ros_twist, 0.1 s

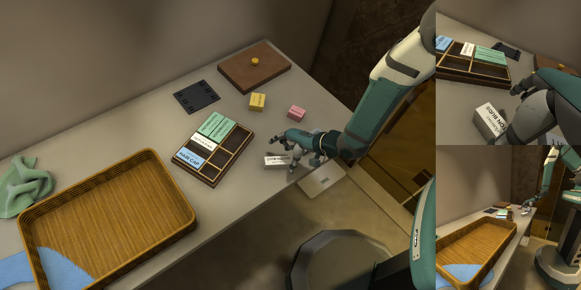R 498 -54 884, 27 24 -93, 83 -55 10, 68, tips 16 -10 124, 16 102 125, 6 43 74. Base. Camera 433 478 1704, 26 -48 -84, -88 -48 0

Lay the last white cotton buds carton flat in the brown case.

twist: {linear: {x: 0.002, y: 0.002, z: 0.016}, angular: {x: -1.19, y: 0.14, z: 1.22}}
gripper: {position: 0.072}
thumb: {thumb_x: 0.000, thumb_y: 0.000, thumb_z: 0.000}
index: {index_x: 0.000, index_y: 0.000, index_z: 0.000}
middle: {middle_x: 0.000, middle_y: 0.000, middle_z: 0.000}
cmd_vel: {linear: {x: 0.000, y: 0.000}, angular: {z: 0.00}}
